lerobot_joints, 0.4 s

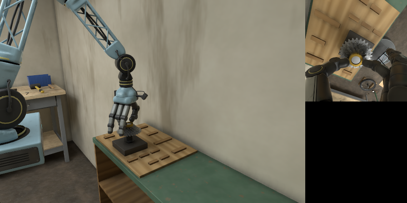R joints -33 18 -33 130 16 36 134, 532 32 137, 0 -1 -100, -83 -56 0, 33, tips 0 -30 158, 30 95 176, 0 26 161, -30 94 177. Torso joints 542. Camera 206 -837 505, 45 85 -28, 88 -47 -2
{"j1.pos": -33.0, "j2.pos": 18.4, "j3.pos": -32.7, "j4.pos": 129.9, "j5.pos": 16.4, "j6.pos": 35.6, "j7.pos": 133.8, "grip.pos": 22, "thumb_x.pos": 0.0, "thumb_y.pos": -29.8, "thumb_z.pos": 158.4, "index_x.pos": 30.3, "index_y.pos": 94.8, "index_z.pos": 176.2, "middle_x.pos": 0.0, "middle_y.pos": 26.2, "middle_z.pos": 160.6, "ring_x.pos": -30.3, "ring_y.pos": 94.5, "ring_z.pos": 176.6, "t1.pos": 541.9}

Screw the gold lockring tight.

{"j1.pos": -24.3, "j2.pos": 16.9, "j3.pos": -23.0, "j4.pos": 130.0, "j5.pos": 11.0, "j6.pos": 34.6, "j7.pos": 96.7, "grip.pos": 27, "thumb_x.pos": 0.0, "thumb_y.pos": -34.4, "thumb_z.pos": 158.5, "index_x.pos": 30.3, "index_y.pos": 101.4, "index_z.pos": 172.7, "middle_x.pos": 0.0, "middle_y.pos": 30.9, "middle_z.pos": 160.4, "ring_x.pos": -30.3, "ring_y.pos": 101.4, "ring_z.pos": 173.1, "t1.pos": 541.8}
